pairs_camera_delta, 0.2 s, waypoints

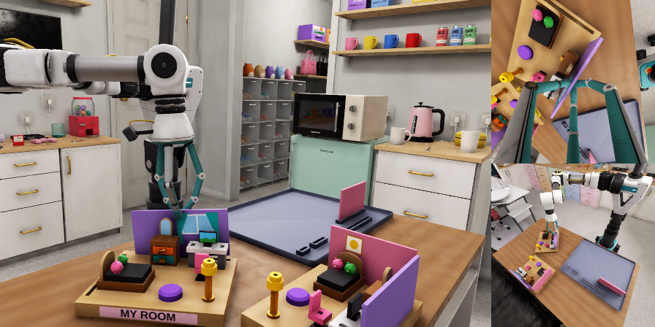R -135 100 763, 5 98 17, 8 -18 98, 2, tips 0 -10 199, 4 4 199, -5 4 199. Base. Camera 374, 3 -98 -20

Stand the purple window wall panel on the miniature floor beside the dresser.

position x=+5 y=+7 z=+1 rotation rx=+0.2 ry=-0.7 rz=+3.3 grip=-2 thumb thumb_x=+0 thumb_y=+9 thumb_z=-3 index index_x=-9 index_y=-7 index_z=-4 middle middle_x=+9 middle_y=-7 middle_z=-4 | base forward=+0 left=+0 turn_left=+0.0
